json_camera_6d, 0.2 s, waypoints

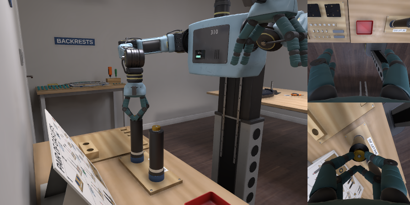R -70 54 790, 1 98 21, 100 -1 3, 19, tips 18 -16 129, 19 19 130, -19 1 128, -19 -8 128. L 242 -92 438, 1 98 21, -51 -18 84, 112, tips 19 66 131, 19 -66 131, -19 -66 131, -19 66 131. Base. Camera 416, 0 -98 -21
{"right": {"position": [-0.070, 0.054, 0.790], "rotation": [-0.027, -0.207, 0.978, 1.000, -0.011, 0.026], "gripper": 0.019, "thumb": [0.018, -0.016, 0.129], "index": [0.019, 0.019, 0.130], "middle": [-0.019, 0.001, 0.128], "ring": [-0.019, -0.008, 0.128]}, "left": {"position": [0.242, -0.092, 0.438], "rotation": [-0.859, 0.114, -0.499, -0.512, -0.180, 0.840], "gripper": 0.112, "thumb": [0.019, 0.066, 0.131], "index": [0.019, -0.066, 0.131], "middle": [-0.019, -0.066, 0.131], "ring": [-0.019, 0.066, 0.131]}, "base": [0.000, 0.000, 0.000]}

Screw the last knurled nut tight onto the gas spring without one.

{"right": {"position": [-0.071, 0.052, 0.790], "rotation": [0.047, -0.208, 0.977, 0.999, 0.004, -0.047], "gripper": 0.004, "thumb": [0.019, 0.014, 0.112], "index": [0.019, -0.027, 0.095], "middle": [-0.019, -0.035, 0.092], "ring": [-0.019, 0.031, 0.094]}, "left": {"position": [0.242, -0.092, 0.438], "rotation": [-0.859, 0.114, -0.499, -0.512, -0.180, 0.840], "gripper": 0.112, "thumb": [0.019, 0.066, 0.131], "index": [0.019, -0.066, 0.131], "middle": [-0.019, -0.066, 0.131], "ring": [-0.019, 0.066, 0.131]}, "base": [0.000, 0.000, 0.000]}
